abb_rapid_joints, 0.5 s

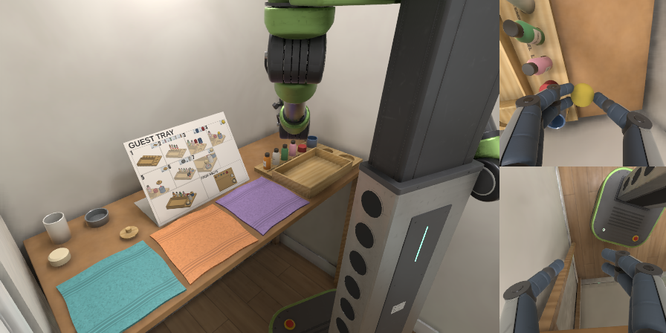R joints 9 -52 133 -38 -65 -108, 168 -297 -13, 0 0 -100, -34 94 0, 55, tips 0 -37 146, 12 36 147, -12 36 147. L joints -32 39 67 -25 -74 -141, 665 -92 127, 0 0 -100, 99 12 0, 27, tips 0 23 145, 12 -21 146, -12 -21 147. Torso joints 638. Base. Camera -519 574 677, 81 -32 -50, -38 -93 -2
T_ROB_R: MoveAbsJ [8.9,-51.5,133.3,-38.2,-65.4,-107.7], vmax, fine, tool0;
T_ROB_R: g_MoveTo 55.2;
T_ROB_R: Set_thumb [0.0,-36.7,145.7];
T_ROB_R: Set_index [11.5,35.6,146.6];
T_ROB_R: Set_middle [-11.5,35.6,146.6];
T_ROB_L: MoveAbsJ [-32.0,39.1,66.9,-24.7,-74.2,-141.4], vmax, fine, tool0;
T_ROB_L: g_MoveTo 26.8;
T_ROB_L: Set_thumb [0.0,23.1,145.1];
T_ROB_L: Set_index [11.5,-20.9,146.2];
T_ROB_L: Set_middle [-11.5,-20.7,146.6];
Set_torso [637.8];
Set_base [0.0,0.0,0.0];

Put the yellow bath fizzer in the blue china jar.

T_ROB_R: Set_thumb [0.0,-37.0,145.7];
T_ROB_R: Set_index [11.5,35.6,146.2];
T_ROB_R: Set_middle [-11.5,35.6,146.2];
T_ROB_L: MoveAbsJ [-39.9,43.2,58.8,-26.0,-71.4,-137.7], vmax, fine, tool0;
T_ROB_L: g_MoveTo 12.3;
T_ROB_L: Set_thumb [0.0,16.0,143.2];
T_ROB_L: Set_index [11.5,-15.5,144.5];
T_ROB_L: Set_middle [-11.5,-14.8,144.9];
Set_base [0.0,0.1,0.0];
